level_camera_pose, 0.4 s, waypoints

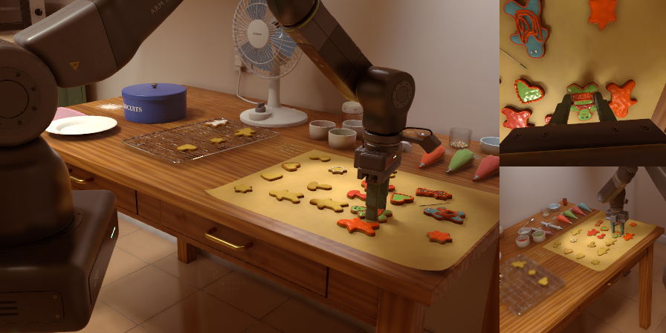R 239 414 934, 0 100 1, -51 1 -86, 41. Camera 428, 0 33 94, 100 -1 0
R560603484500600501449501414041

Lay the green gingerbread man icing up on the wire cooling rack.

R560601484500600501449501414040
